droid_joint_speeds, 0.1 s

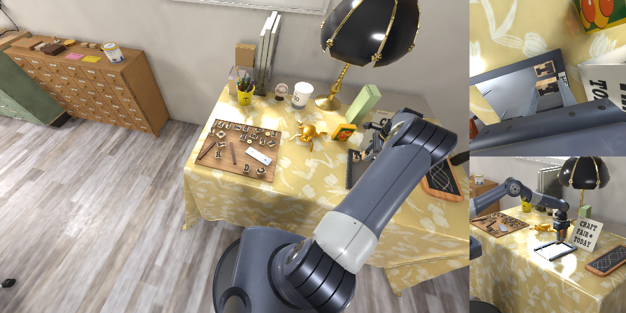R joints 28 72 38 0 70 -111, 629 -306 68, 1 0 -100, 99 -12 1, 41. Torso joints 498. Base. Camera 10 171 751, 54 15 -83, 26 -96 0

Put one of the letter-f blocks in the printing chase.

[0.00, 0.08, -0.02, 0.00, -0.07, 0.00, 0.68, 0.000, 0.000, 0.000, 0.00]
